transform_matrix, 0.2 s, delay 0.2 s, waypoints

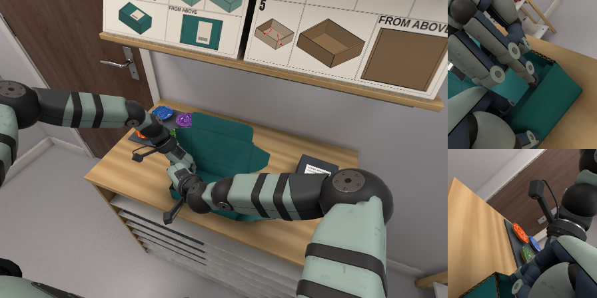R 448 130 74, 21 30 -93, 54 76 36, 0, tips 18 37 67, 14 44 106, 5 37 63, -9 33 56. L 502 140 29, 0 4 -100, 4 100 4, 3, tips 13 -33 104, 17 -48 105, 1 -48 105, -11 -47 102. Base. Camera 153 -125 645, 62 22 -75, 36 -93 2
right matrix: -0.812 0.543 0.214 0.448 0.584 0.756 0.295 0.130 -0.001 0.365 -0.931 0.074; gripper: 0.000; thumb: 0.018 0.037 0.067; index: 0.014 0.044 0.106; middle: 0.005 0.037 0.063; ring: -0.009 0.033 0.056
left matrix: -0.999 0.036 -0.001 0.502 0.036 0.999 0.040 0.140 0.002 0.040 -0.999 0.029; gripper: 0.003; thumb: 0.013 -0.033 0.104; index: 0.017 -0.048 0.105; middle: 0.001 -0.048 0.105; ring: -0.011 -0.047 0.102
base: 0.000 0.000 0.000

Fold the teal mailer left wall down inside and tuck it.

right matrix: -0.814 0.544 0.203 0.447 0.581 0.765 0.277 0.131 -0.005 0.344 -0.939 0.078; thumb: 0.018 0.037 0.068; index: 0.014 0.039 0.104
left matrix: -1.000 0.029 0.001 0.504 0.029 0.999 0.041 0.140 0.000 0.041 -0.999 0.029; gripper: 0.000; thumb: 0.019 -0.069 0.080; index: 0.017 -0.027 0.094; middle: 0.004 -0.036 0.100; ring: -0.009 -0.041 0.100
